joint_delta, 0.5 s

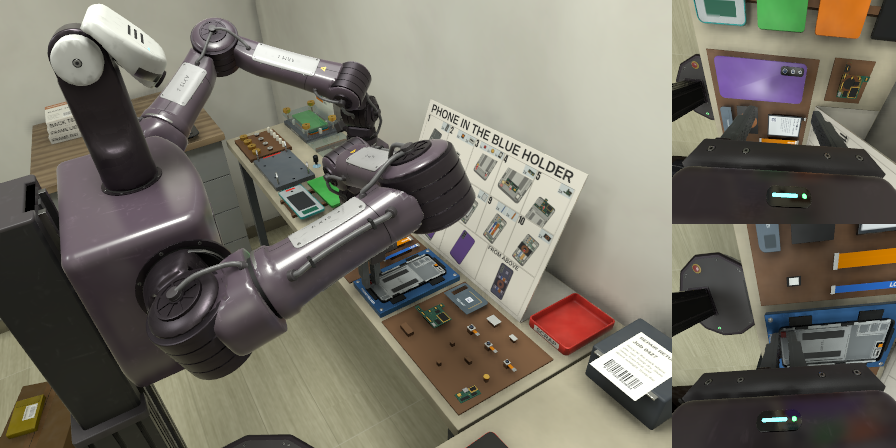R joints 108 8 -111 102 -69 13 93, 411 17 33, 0 -1 -100, 100 0 0, 11. L joints 124 34 -131 94 -68 27 55, 527 223 96, -1 0 -100, 100 0 -1, 81. Torso joints 676. Base. Camera 75 -651 723, 31 75 -58, 88 -45 -11

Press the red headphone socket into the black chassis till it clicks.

R499497496478500505482500 L500500500501500500500500 B500500500
